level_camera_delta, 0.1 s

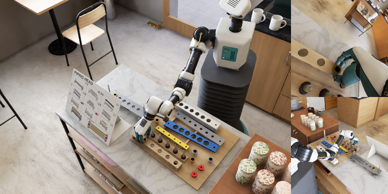R -80 1300 911, 0 100 0, -72 0 -70, 24, tips 15 27 124, 24 66 125, 7 65 124, -10 40 65, -21 39 59. Base. Camera 2160, -4 73 69, 100 6 0

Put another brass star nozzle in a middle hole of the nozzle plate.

R499489500500500500484t501512497i499492498m499494499r500500497l501500498 B500500500
